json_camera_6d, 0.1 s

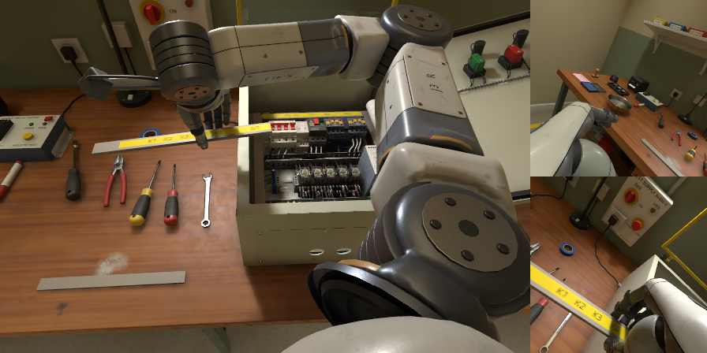R -108 -73 502, 1 61 79, -15 -78 61, 21, tips 15 29 124, 22 65 125, 4 65 125, -13 65 122, -28 63 110. L -400 398 242, 27 -42 87, 92 37 -11, 96, tips 15 12 123, 21 -106 124, 4 -106 125, -13 -107 122, -28 -104 102. Camera 1371, 0 -62 -79
{"right": {"position": [-0.108, -0.073, 0.502], "rotation": [-0.989, 0.121, -0.085, -0.147, -0.781, 0.606], "gripper": 0.021, "thumb": [0.015, 0.029, 0.124], "index": [0.022, 0.065, 0.125], "middle": [0.004, 0.065, 0.125], "ring": [-0.013, 0.065, 0.122], "little": [-0.028, 0.063, 0.110]}, "left": {"position": [-0.400, 0.398, 0.242], "rotation": [0.271, -0.830, -0.487, 0.924, 0.367, -0.111], "gripper": 0.096, "thumb": [0.015, 0.012, 0.123], "index": [0.021, -0.106, 0.124], "middle": [0.004, -0.106, 0.125], "ring": [-0.013, -0.107, 0.122], "little": [-0.028, -0.104, 0.102]}}

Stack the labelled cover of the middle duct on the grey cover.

{"right": {"position": [-0.149, -0.041, 0.491], "rotation": [-0.987, 0.131, -0.098, -0.163, -0.774, 0.612], "gripper": 0.006, "thumb": [0.015, 0.039, 0.121], "index": [0.022, 0.060, 0.124], "middle": [0.004, 0.061, 0.123], "ring": [-0.013, 0.063, 0.122], "little": [-0.028, 0.064, 0.110]}, "left": {"position": [-0.400, 0.398, 0.242], "rotation": [0.271, -0.830, -0.488, 0.924, 0.366, -0.111], "gripper": 0.096, "thumb": [0.015, 0.012, 0.123], "index": [0.021, -0.106, 0.124], "middle": [0.004, -0.106, 0.125], "ring": [-0.013, -0.107, 0.122], "little": [-0.028, -0.104, 0.102]}}
